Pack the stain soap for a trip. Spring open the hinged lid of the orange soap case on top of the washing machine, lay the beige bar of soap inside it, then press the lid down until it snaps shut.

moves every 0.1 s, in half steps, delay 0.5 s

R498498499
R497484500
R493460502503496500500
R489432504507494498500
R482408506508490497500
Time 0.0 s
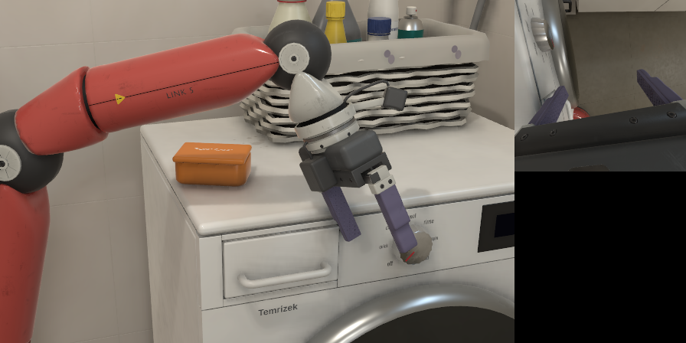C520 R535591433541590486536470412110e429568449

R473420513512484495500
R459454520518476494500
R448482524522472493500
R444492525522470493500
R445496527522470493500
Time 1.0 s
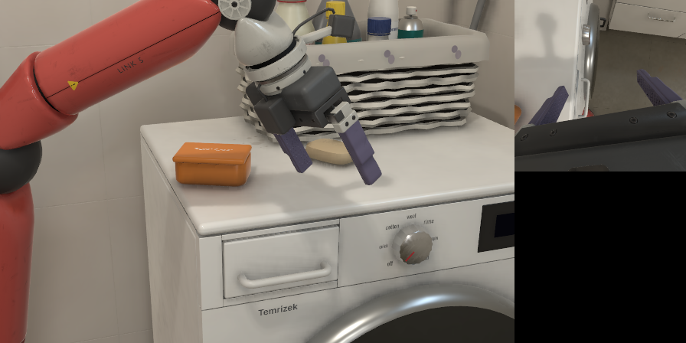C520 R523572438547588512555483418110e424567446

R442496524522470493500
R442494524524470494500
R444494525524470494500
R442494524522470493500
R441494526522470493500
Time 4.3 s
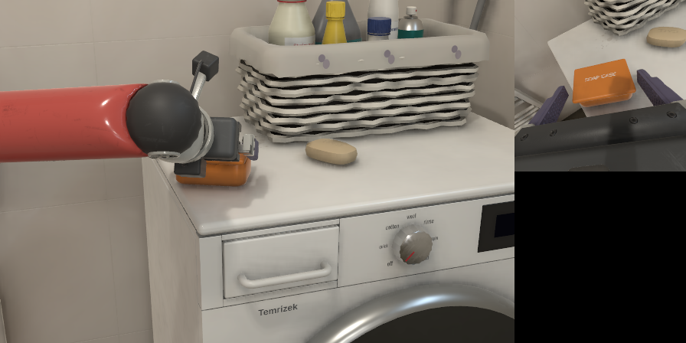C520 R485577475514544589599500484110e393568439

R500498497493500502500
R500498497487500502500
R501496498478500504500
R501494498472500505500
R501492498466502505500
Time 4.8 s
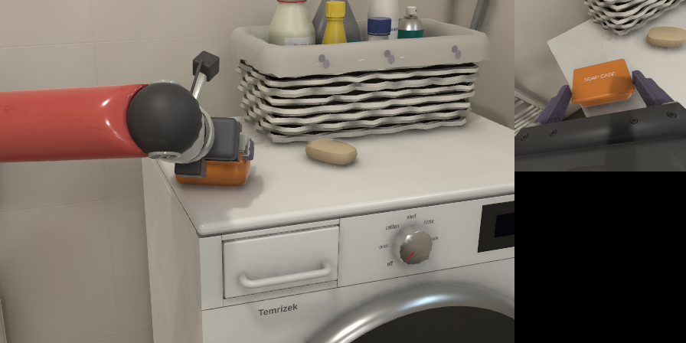C520 R485577475514544589599500485097e393568439

R500490500465502507500
R502488501465500507500
R502488504465500507500
R502488504465500507500
R500488506464500505500
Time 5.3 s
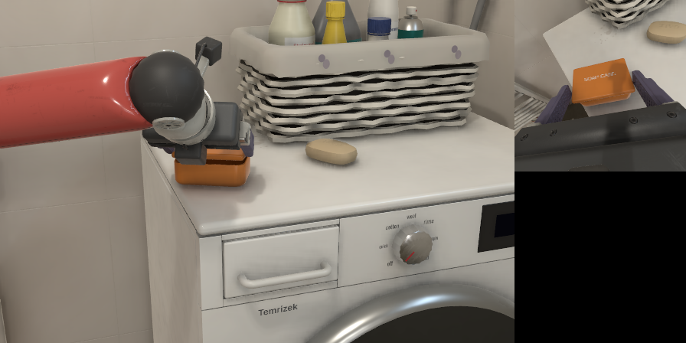C520 R485576475513556582599500485097e395568440

R502490507465500507500
R502490507468500507500
R502492507472500505500
R502494504478500504500
R502496501487500502500
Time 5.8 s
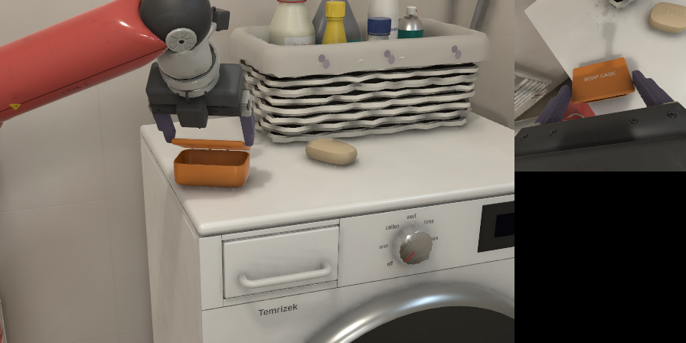C520 R485572476509580560599500484097e403567443

hold
R498500499
hold
hold
R498500499500500500510
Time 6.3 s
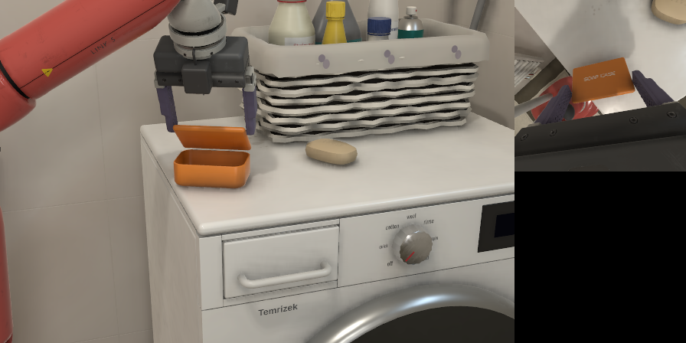C520 R485570478506593535599500484097e412566447

hold
hold
hold
hold
R501500498506500500500
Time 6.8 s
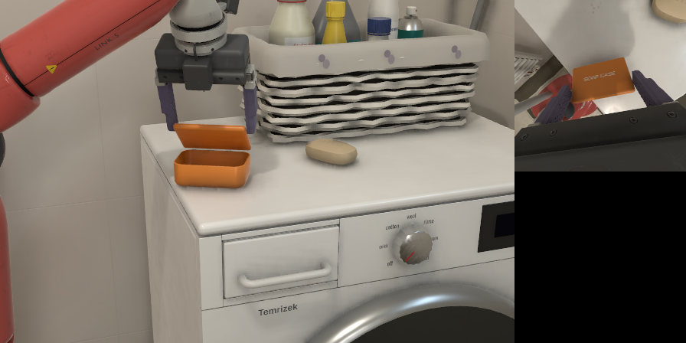C520 R485570478506594534599500484097e413566447

R500500500514500499500
R500502500524500497500
R500502500531500495500
R500504500535500493500
R499504502535500493500
R499502502535500493500
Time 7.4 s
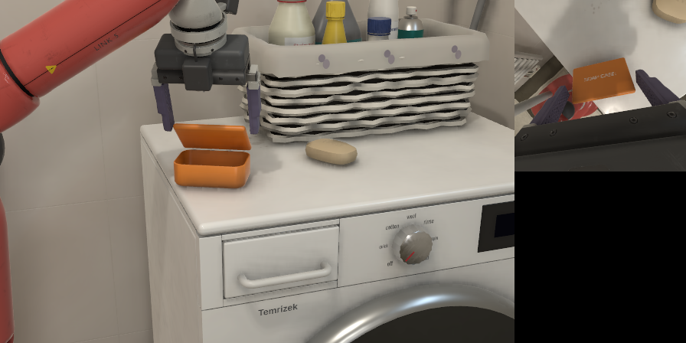C520 R486570478506594535599500484107e412566447

R500502500536500495500
R500502500536500495500
R500502500535500493500
R500500500535500493500
R500502500536500495500
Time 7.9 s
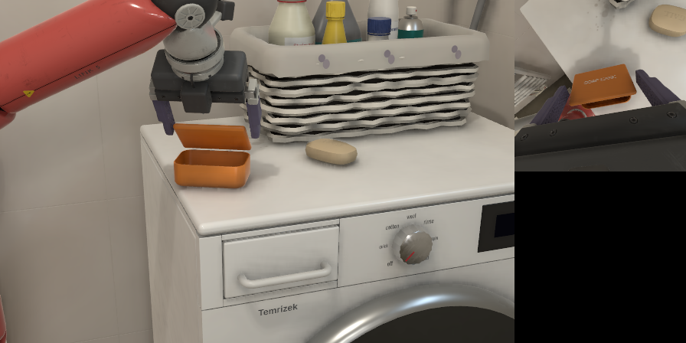C520 R486571479509581558599500484107e404566444

R500502500536500495500
R500500500534500495500
R498500499528500495500
R500500497521500497500
R500500497513500498500
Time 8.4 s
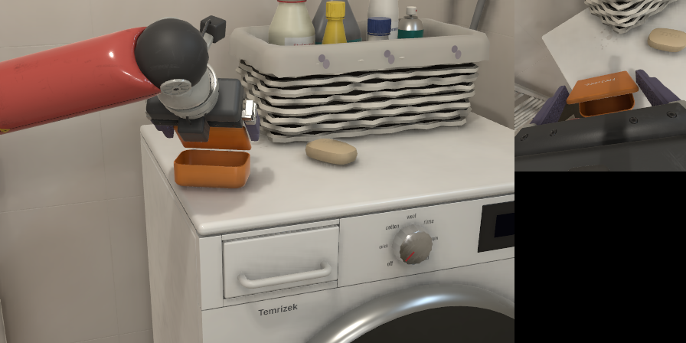C520 R486572479513557581599500484107e397567441

hold
R500500500
R500500500500500500485
hold
hold
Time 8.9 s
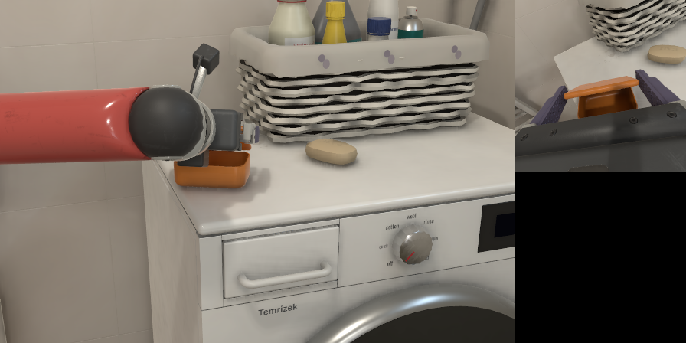C520 R486572479515532594599500484107e392568439

hold
hold
R500498500496500502493
R502498501490500502504
R502496504480500504500
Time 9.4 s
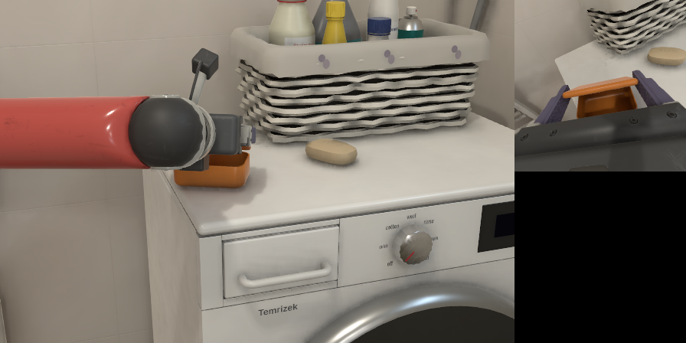C520 R486572479515529594599500484098e392568439

R502494504472500505500
R502494507466500505500
R502496507465500504500
R501496508466500505500
R502496507466500505500
R503496508465500507500
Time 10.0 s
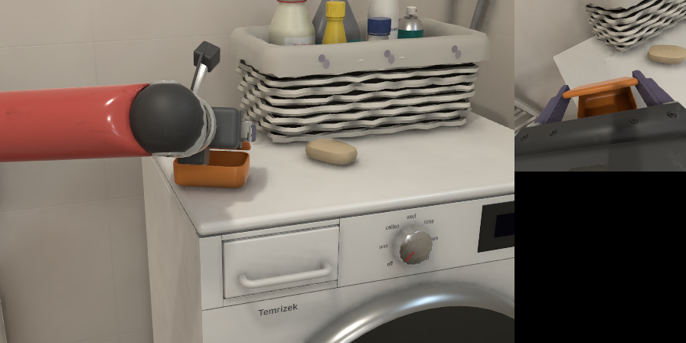C520 R486572480515537592599500484097e393568439

R502498510466500505500
R501498508466500505500
R501498508466500505500
R502500510465500507500
R501500508465500507500
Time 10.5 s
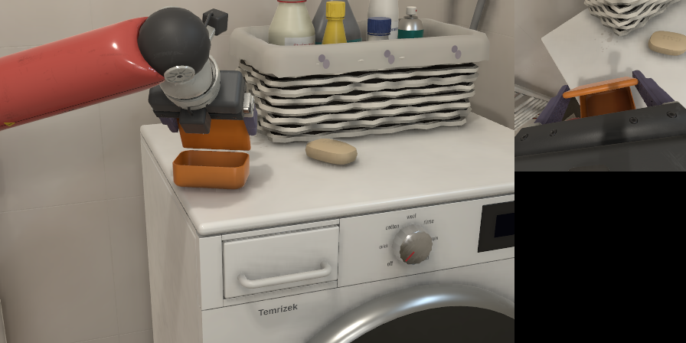C520 R486570482512564576599500484097e399567442

R502500507469500505500
R500500506475498505500
R500500503485498503500
R500500500494500500500
hold
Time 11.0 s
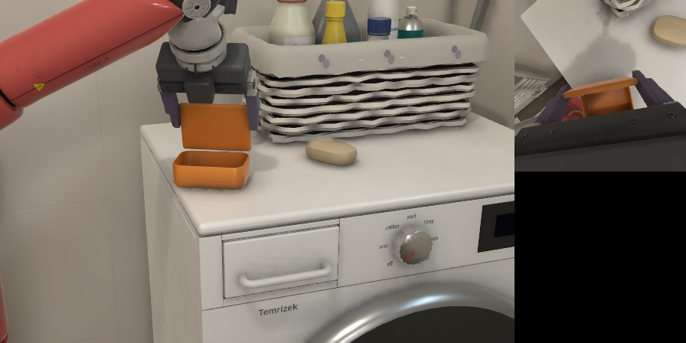C520 R486570485508585551599500484097e408566445

R498498496500500500500
hold
R500500497
R498500499500500500510
hold
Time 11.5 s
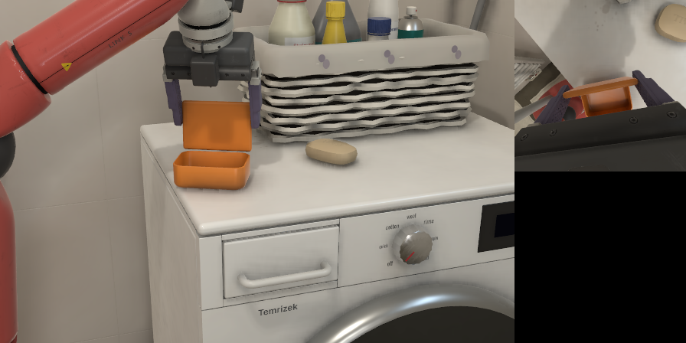C520 R487571486505594534599500484097e415566448

hold
hold
hold
R500484503506500500500
R502462510513500498500
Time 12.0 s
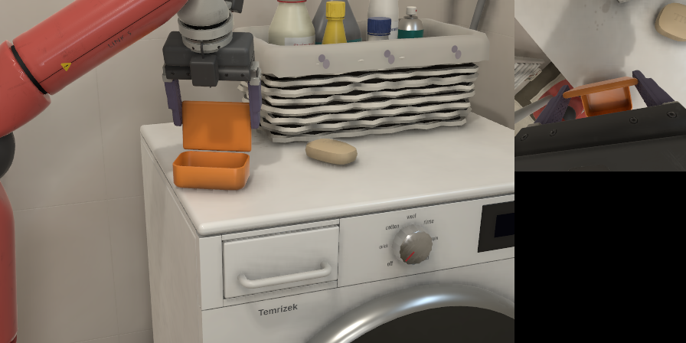C520 R487571486505594534599500484103e415566448

R513448522520506496500
R527444536522512496500
R545458549521522494500
R561484555517530493492
R571506546512534492500
R580522527511536494500
